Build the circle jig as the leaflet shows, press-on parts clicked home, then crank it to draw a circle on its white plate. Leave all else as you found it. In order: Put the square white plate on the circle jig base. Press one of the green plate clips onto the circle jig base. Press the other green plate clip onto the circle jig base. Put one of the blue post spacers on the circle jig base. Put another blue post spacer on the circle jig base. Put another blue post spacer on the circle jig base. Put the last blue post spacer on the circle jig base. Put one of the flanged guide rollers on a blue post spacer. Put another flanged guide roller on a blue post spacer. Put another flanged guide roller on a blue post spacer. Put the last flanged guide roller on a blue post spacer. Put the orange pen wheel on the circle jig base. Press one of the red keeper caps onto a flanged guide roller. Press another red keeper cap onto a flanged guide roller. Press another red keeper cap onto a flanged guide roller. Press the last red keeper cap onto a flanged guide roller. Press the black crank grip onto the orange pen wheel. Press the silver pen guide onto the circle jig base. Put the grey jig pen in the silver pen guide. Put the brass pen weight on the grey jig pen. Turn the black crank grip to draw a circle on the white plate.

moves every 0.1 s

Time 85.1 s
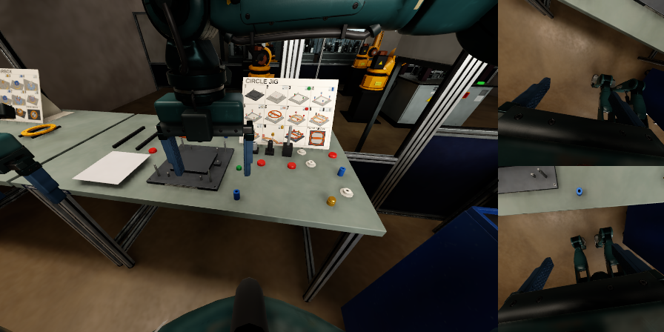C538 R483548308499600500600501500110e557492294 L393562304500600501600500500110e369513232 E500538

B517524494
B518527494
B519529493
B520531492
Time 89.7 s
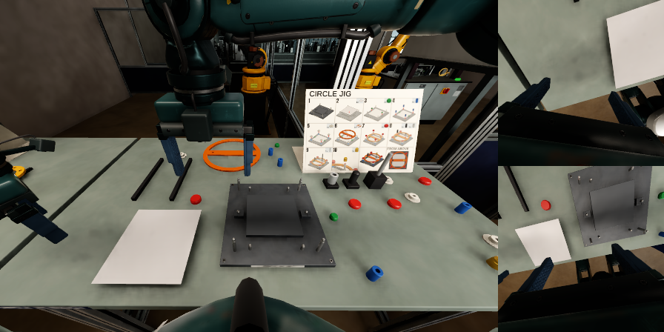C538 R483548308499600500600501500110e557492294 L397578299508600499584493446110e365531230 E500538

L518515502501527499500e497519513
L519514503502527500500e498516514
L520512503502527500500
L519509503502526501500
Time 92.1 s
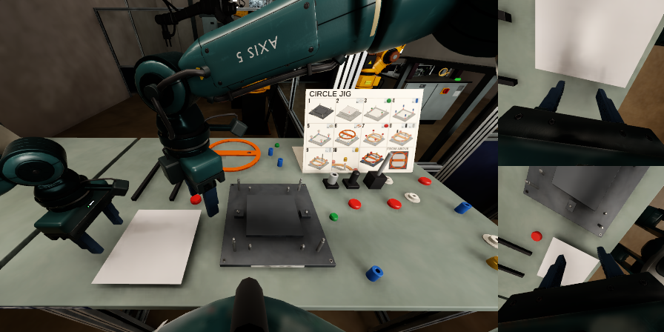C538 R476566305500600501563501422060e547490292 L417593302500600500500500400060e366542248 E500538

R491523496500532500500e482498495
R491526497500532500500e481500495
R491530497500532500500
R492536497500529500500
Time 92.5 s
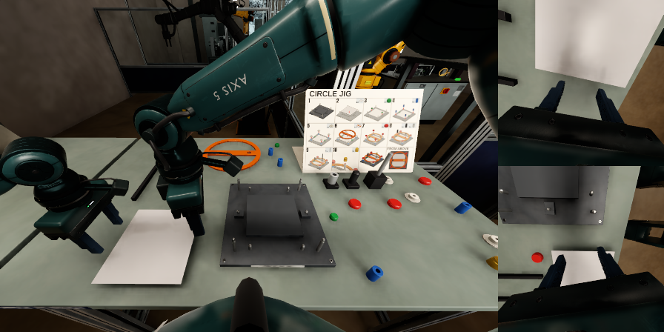C538 R472579304500600500519500402060e538490289 L417593302500600500500500400060e366542247 E500538

R493541497501524501500e483515508
R496536498501515501500e491520514
R499525499500507500500e497518513
R500513499e499511507
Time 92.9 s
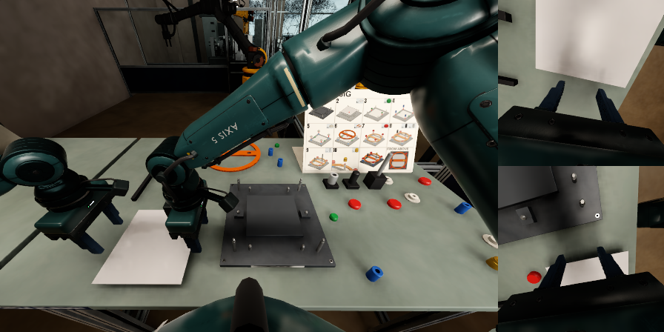C538 R470593303500600500499500400060e533497294 L417593302500600500500500400060e366542247 E500538

hold
hold
hold
R499509498e500508506 L501510500
R497517495500499501500e499516510 L502519499
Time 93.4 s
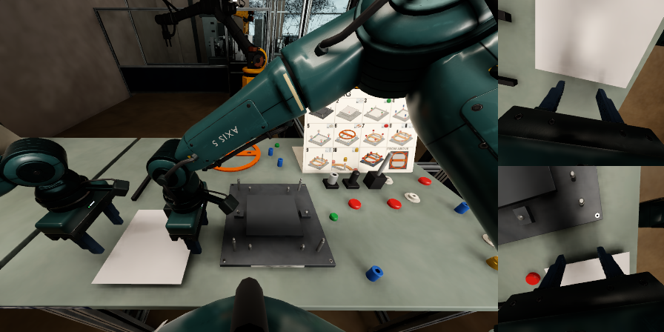C538 R470595303500600501500501400060e533500296 L417595302500600500500500400060e366543248 E500538

R496516496e498516509 L504518499499501500500
R495511499e497513507 L505511500
R493505500e497510505 L506505500
R493501500e497508503 L507502500
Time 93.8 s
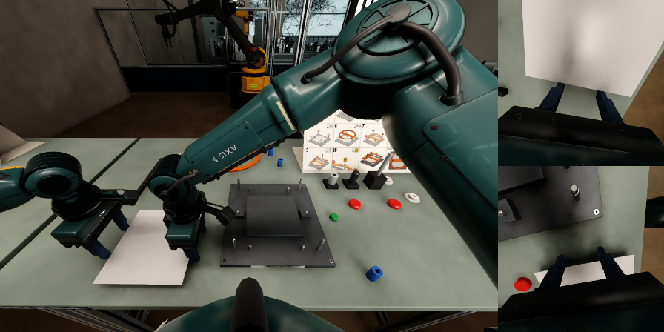C538 R468600302500600500500500400060e532506299 L418600302499600499499499400060e366544249 E500538

R493500500 L507501500
R493498500 L507499500
R493489500 L507490500
R494478500e502496499 L507479500e500493502
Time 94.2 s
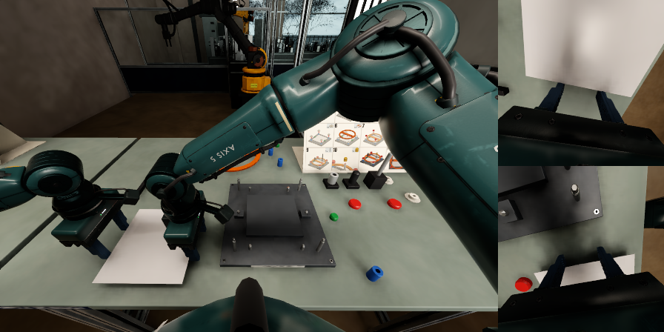C538 R468598302501600500500500400060e532506299 L418598302498600499500499400060e366544250 E500538

R497467500e512486496 L511469500
R503462503e518481495 L517464502
R516469507e527483498 L529471507
R529481510e536488500 L542482510
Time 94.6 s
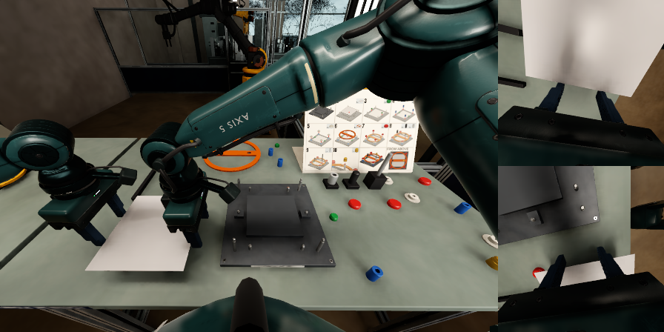C538 R474585304501600501500501400060e541499298 L424586304498600499500499400060e368541257 E500538

R537491512e541492501 L550492512
R540496512e543495501 L553497513
R542498512e544498500 L554499513
R542498513e544500497 L554499514
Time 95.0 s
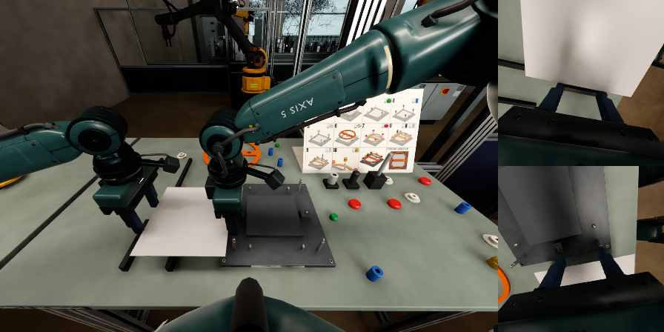C538 R493583309501600501500501400060e559496297 L443584309498600498500498400060e378540278 E500538

R542498513499500502500e543501495 L554498514502500497500
R542499513e542502493 L554498514
R542499512 L554499513
R542499512 L555499513
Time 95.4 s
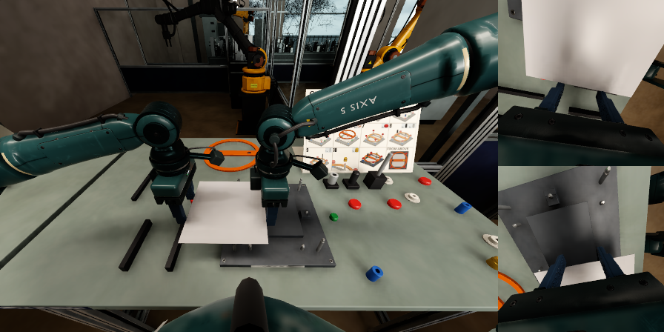C538 R514584315501600500500500400060e578497294 L464584315498600499500499400060e394540295 E500538

R543499513 L555499514
R542499512 L554499513
R537501511 L549501512
R530504509e529517491 L543504510
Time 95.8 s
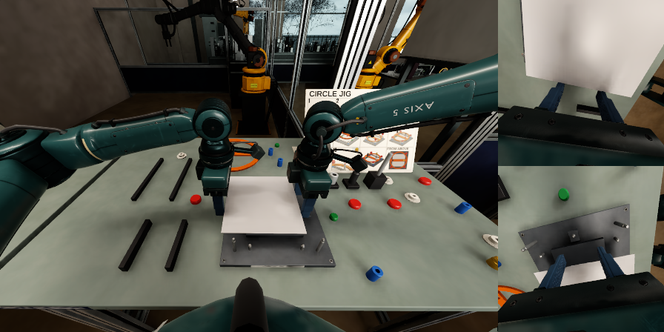C538 R534584320501600500500500400060e596501288 L484584321498600499500499400060e413540306 E500538

R517509505e519517497 L529509506
R505513502 L517512503
R497508500 L509508501
R494502499
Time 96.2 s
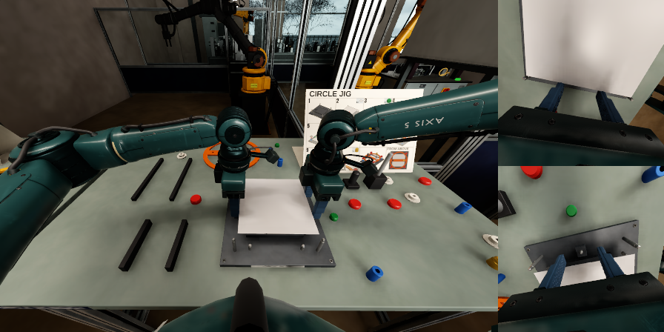C538 R541589322501600500500500400060e601506288 L491589322498600499499499400060e419542308 E500538

hold
hold
R493507500500498503500 L505505499502499499500
R492516500501498505500e504514505 L504512498502498500500
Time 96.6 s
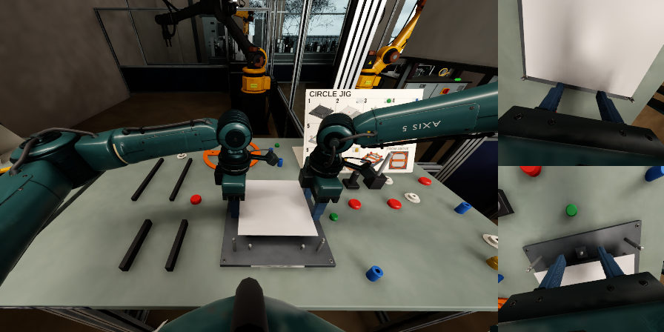C538 R541591322500600501501501400060e601507288 L490591322497600500500500400060e419542308 E500538

R493518500501498504500e506519506 L505515498
R494515499 L506514500501499499500
R494512499 L506512500
R494509499 L506509500
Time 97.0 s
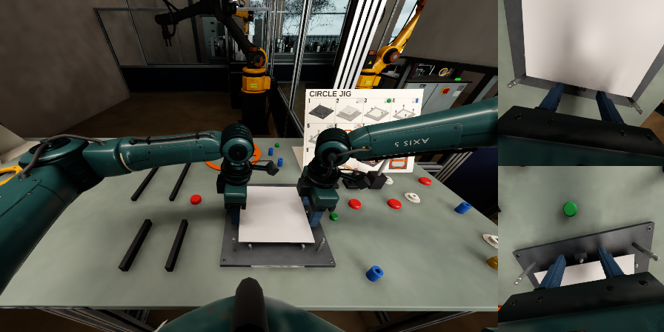C538 R541598322499600501501502400060e602513290 L490597322495600501501501400060e420545308 E500538

R493507499 L506507500
R493506499 L506506500
L506504500
R493504499
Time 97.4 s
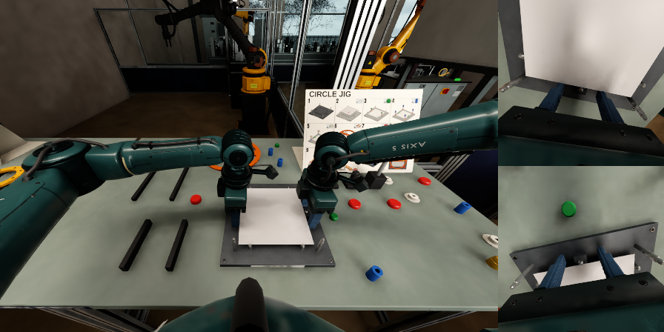C538 R540599322499600502501502400060e602514291 L490599322495600501501501400060e419546308 E500538

hold
hold
R499502499500499503479 L501499500500500497479
R503500499 L495498500500499497500
R504490500500499501500 L486496498501497499500
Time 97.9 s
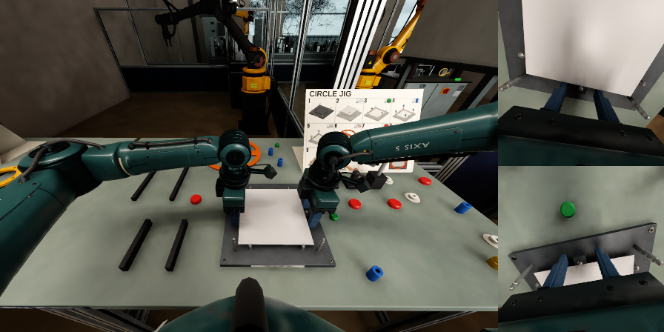C538 R541599322497600501501501400046e604514290 L489599322497600501501501400046e418547307 E500538

R503478500500498500500 L478495494500495500500e477494492
R506470495500489500500 L469492491500493499500
R511469489500479499500 L461490488500492499500
R515473486500474499500 L457490486500492500500
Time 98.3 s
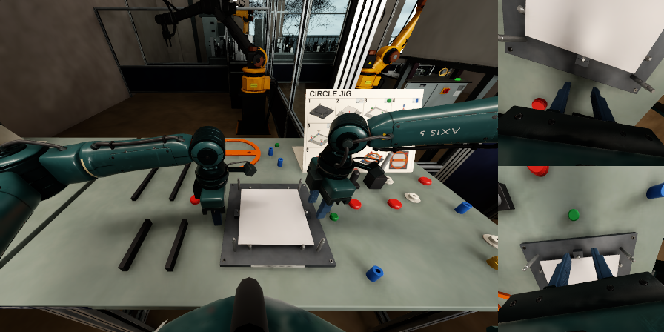C538 R544588320498600501518501402039e608511284 L476595318498600501510501401039e404544302 E500538

R515478485500473499500e515496481 L457490487500491500500
R512484488499478499500 L459491487499492500500
R508489492499485499500 L461491488499492500500
R505495496500492499500 L469493491500494501500
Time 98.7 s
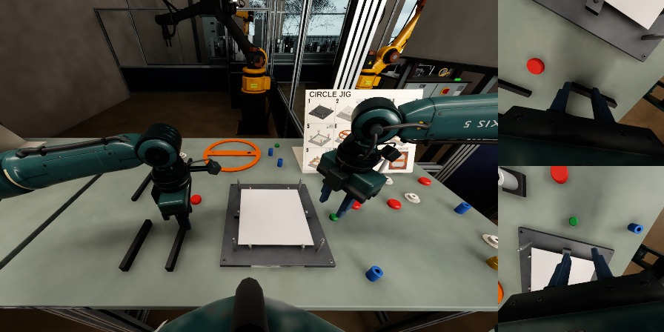C538 R549580314499600500549501413039e614511277 L458591312499600501523501403039e388543289 E500538

R502499499 L479495493500496501500
L490498497
L497500499499499500500
L500500500
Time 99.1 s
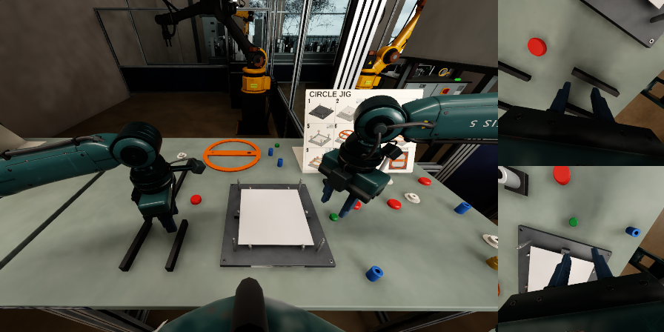C538 R550580314499600501551501414039e614511277 L453590310498600500527501404039e384543285 E500538

hold
hold
B500499495
B501498487
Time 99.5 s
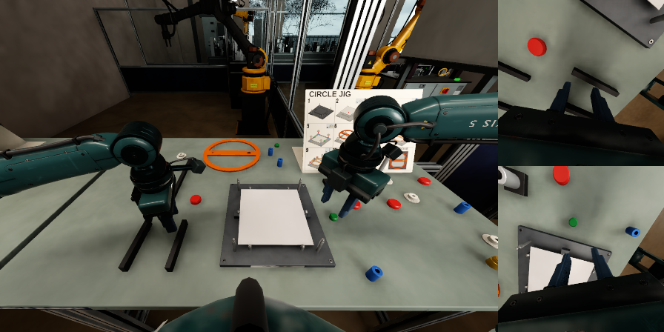C538 R550580314500600501551501414039e614511277 L453590310498600500527500404039e384543285 E500538

B501498477
B502497468
B502496459
B502495451
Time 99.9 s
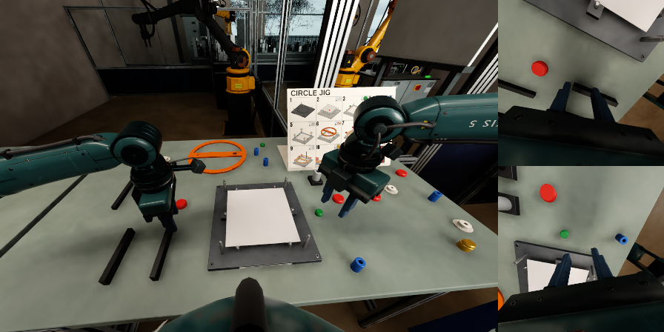C538 R550580314500600501551501414039e614511277 L453590310498600500527500404039e384543285 E500538

B502494444
B503494438
B504493432
B504493428
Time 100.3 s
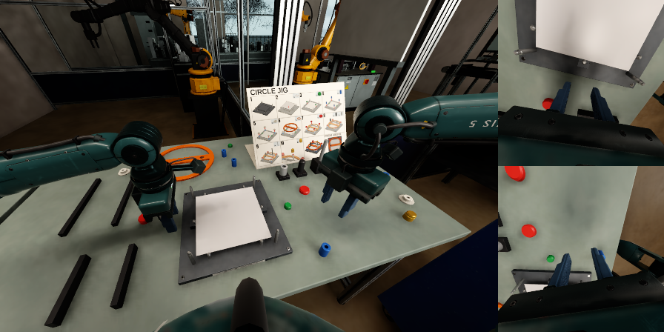C538 R550580314499600501551501414039e614511277 L453590310498600500527500404039e384543285 E500538

B503492424
B503492422
B504492420
B504492420
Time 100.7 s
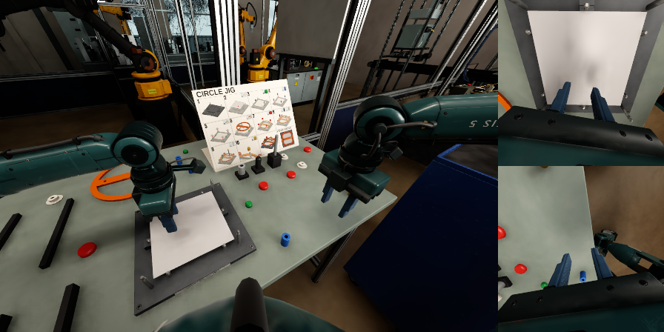C538 R550580314499600501551501414039e614511277 L453590310498600500527500404039e384543285 E500538

B504492421
B504492423
B503493427
B503493431
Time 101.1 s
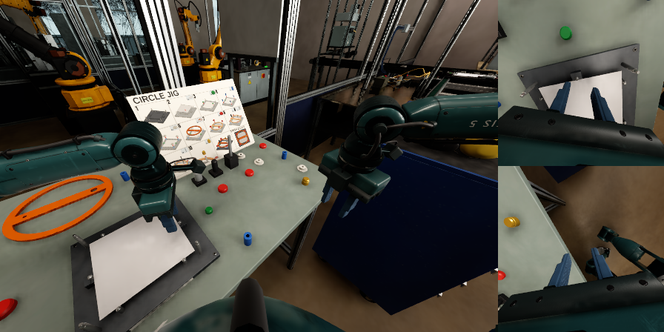C538 R550580314499600501551501414039e614511277 L453590310498600500527500404039e384542285 E500538

B503494436
B503494442
B502495449
B502496457
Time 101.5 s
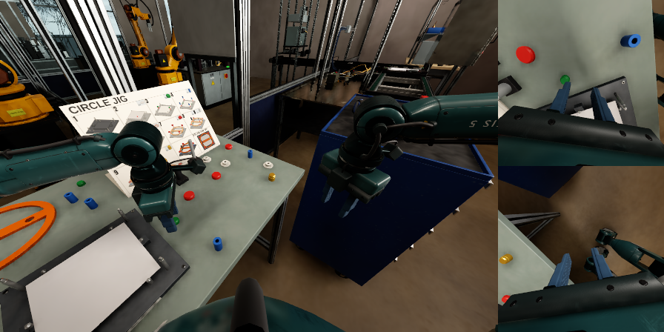C538 R550580314499600501551501414039e614511277 L453590310498600500527500404039e384543285 E500538

B502497465
B502497475
B501498484
hold
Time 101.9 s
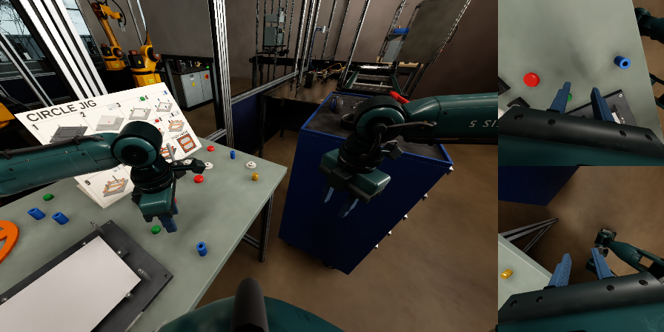C538 R550580314499600501551501414039e614511277 L453590310498600500527500404039e384543285 E500538

hold
hold
hold
hold
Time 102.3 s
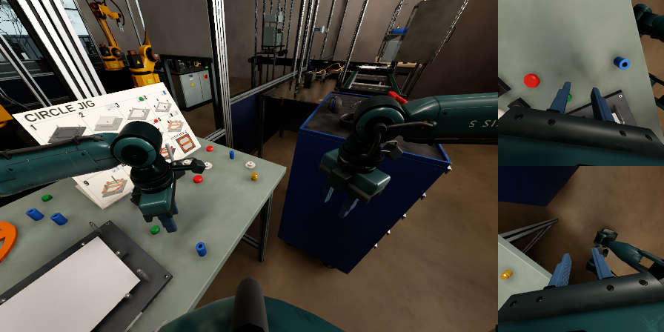C538 R550580314499600501551501414039e614511277 L453590310498600500527501404039e384543285 E500538

L500488500
L497475500
L485472501500497500500
L471476501500495500500
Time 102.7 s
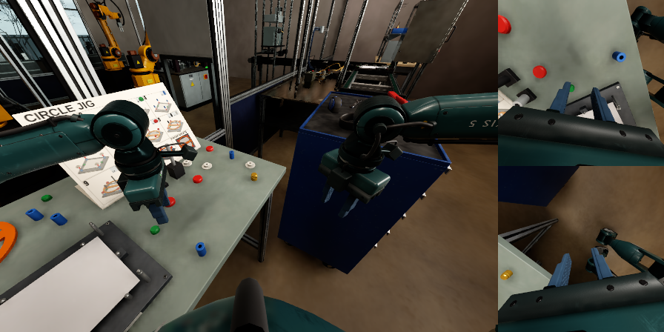C538 R550580314499600501551501414039e614511277 L448580310498600500530501404039e382539283 E500538

L458488501500493500500
L451500501500491500500
L449506501500491500500
L449506501500491500500
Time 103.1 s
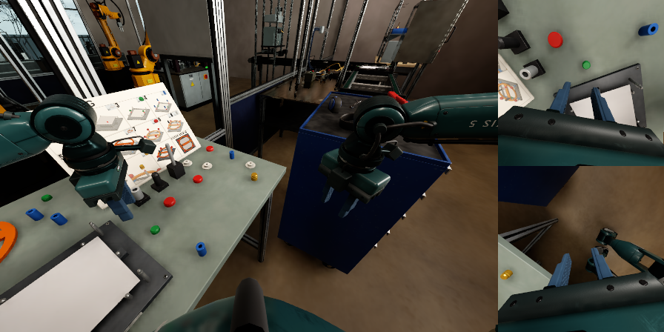C538 R550580314499600501551501414039e614511277 L427580311499600500541501409039e372540267 E500538

L449506500499491500500
L448506501500491500500
L449506501500491500500
L449505501500491500500
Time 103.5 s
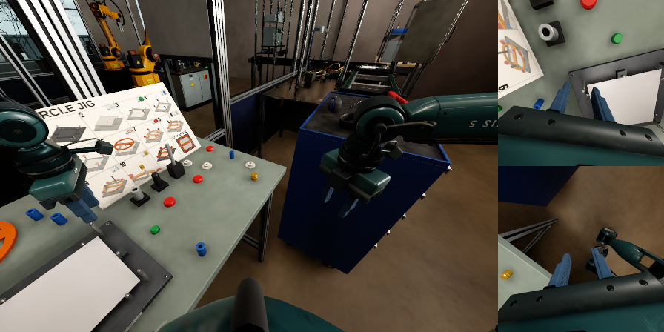C538 R550580314499600501551501414039e614511277 L404583311499600499554500416039e366541250 E500538

L449506502500491500500
L449506503500491501500
L450506507500491501500
L451505512500491500500
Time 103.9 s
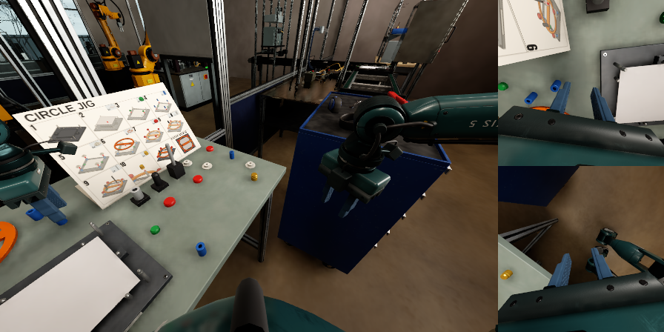C538 R550580314499600501551501414039e614511277 L381585313499600499565500424039e365540242 E500538

L453506517500490500500
L454506521500490500500
L456506526500491500500
Re500500500 L458506530501491500500e506500529
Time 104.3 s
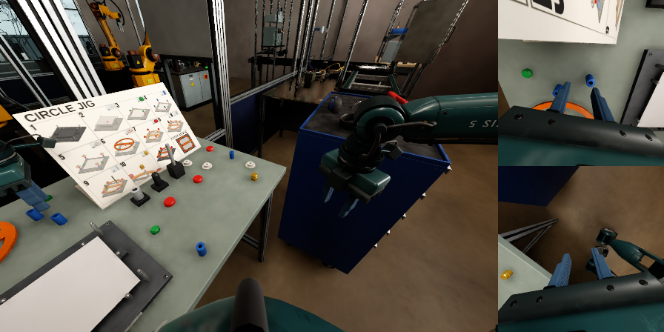C538 R550580314500600501551501414039e614511277 L361588323500600498575499434039e366542248 E500538

L459507531501491501500e508499534
L460505532501491501500e512501539
L465506529500492500500e514500541
L469507526500493500500
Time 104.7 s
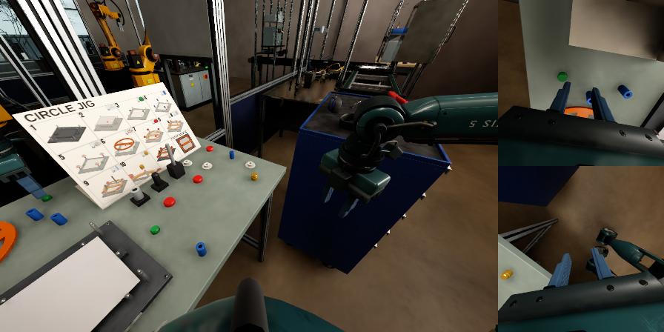C538 R550580314500600501551501414039e614511277 L344591334501600499583498444039e371541264 E500538

L476509521501495501500
L486515513501497501500
L494515507
L498508504
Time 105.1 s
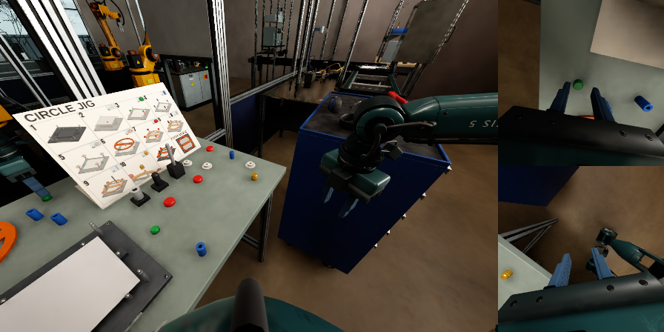C538 R550580314500600501551501414039e614511277 L338596339501600499585499448039e377543275 E500538

hold
hold
hold
L499508500
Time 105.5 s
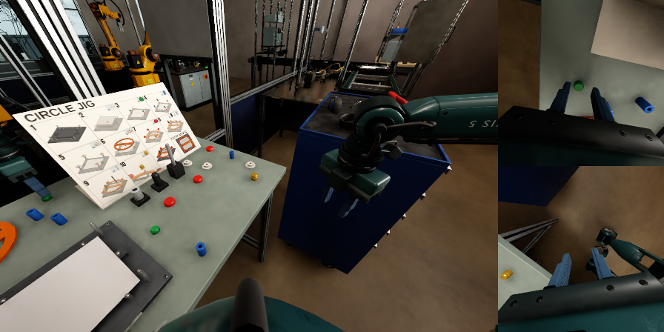C538 R550580314500600501551501414039e614511277 L338597339500600499585500448039e377543276 E500538

L498516500500499501500
L498517500
L500514500500500500500
L500508500
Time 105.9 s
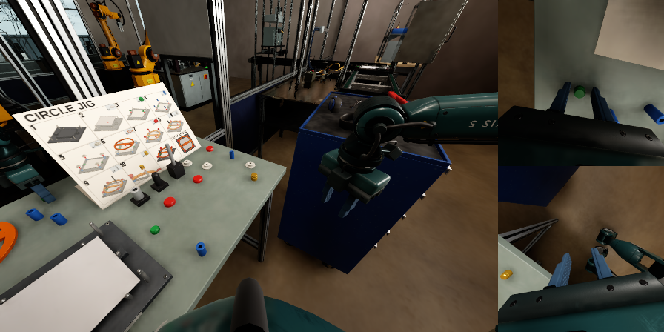C538 R550580314500600501551501414039e614511277 L337603339499600499585500448039e377546276 E500538

hold
hold
L500501500500500500461
hold
